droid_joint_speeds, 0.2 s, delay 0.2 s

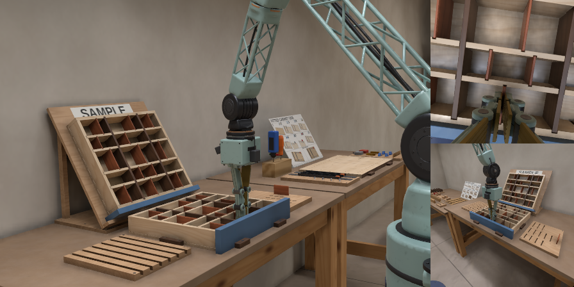R joints 19 39 116 0 24 -21, 672 -224 60, 0 0 -100, 3 -100 0, 3. Torso joints 149. Camera -177 1108 477, 58 -81 -12, -82 -58 -2

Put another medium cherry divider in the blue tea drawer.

[0.00, -0.01, 0.01, 0.00, 0.00, 0.00, 0.91, 0.000]
